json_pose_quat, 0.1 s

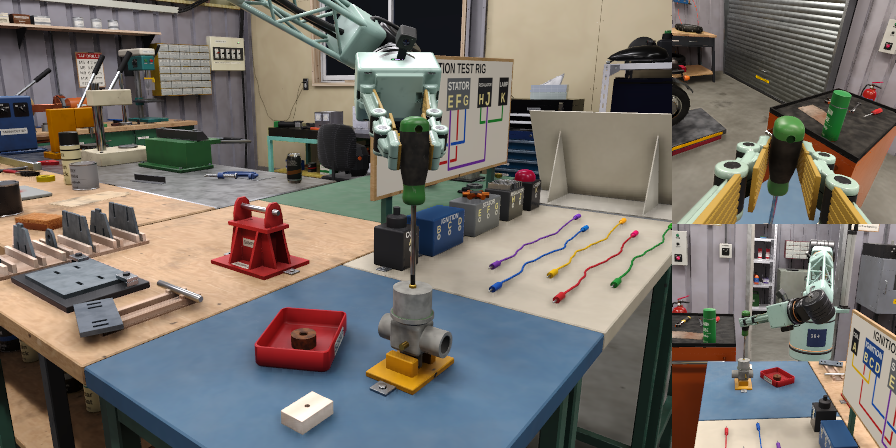R 828 -478 279, -71 -62 -34, -66 75 2, 32. Camera 272 -836 359, 73 63 -25, 65 -76 -1
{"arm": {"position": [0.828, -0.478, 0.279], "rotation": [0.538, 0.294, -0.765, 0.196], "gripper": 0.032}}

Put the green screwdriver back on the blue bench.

{"arm": {"position": [0.825, -0.480, 0.278], "rotation": [0.535, 0.312, -0.753, 0.222], "gripper": 0.000}}
